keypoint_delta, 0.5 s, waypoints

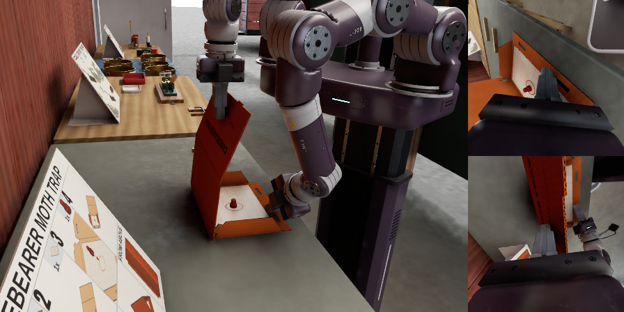R -24 247 855, 0 100 1, 97 0 25, 0. L 112 481 853, -32 69 65, 31 72 -62, 0. Base. Camera 498, 1 38 93, 100 -4 0

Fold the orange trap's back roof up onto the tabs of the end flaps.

R526569507502501500502501500 L498506501504506494501500500 B500500500
